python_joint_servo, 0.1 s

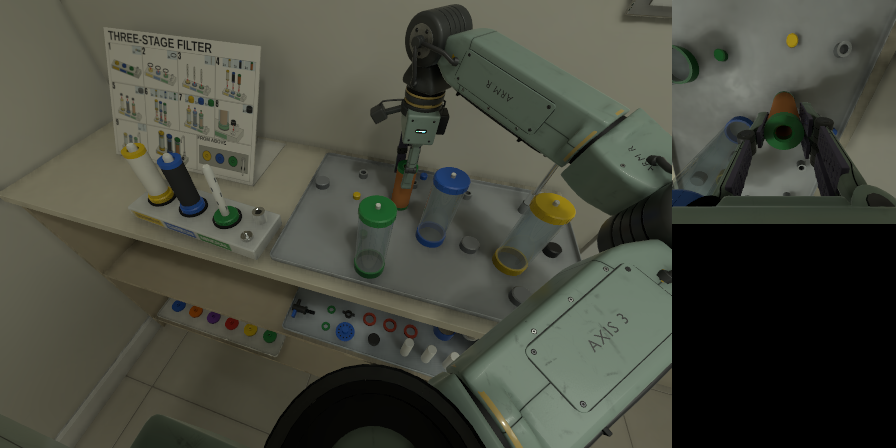R joints 47 105 -77 98 -74 101 -48, 723 30 946, 0 0 -100, 98 20 0, 38. Torso joints 599. Base. Head 18 49. Camera 230 24 1326, 62 20 -75, 31 -95 0
arm.servo_j([0.828, 1.828, -1.344, 1.705, -1.283, 1.755, -0.842])
arm.gripper.move(0.038)
torso.move(0.599)
base.move(0.000, 0.000, 0.000)
head.move(0.313, 0.855)

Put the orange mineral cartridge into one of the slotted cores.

arm.servo_j([0.819, 1.849, -1.324, 1.691, -1.261, 1.773, -0.836])
arm.gripper.move(0.029)
head.move(0.312, 0.854)
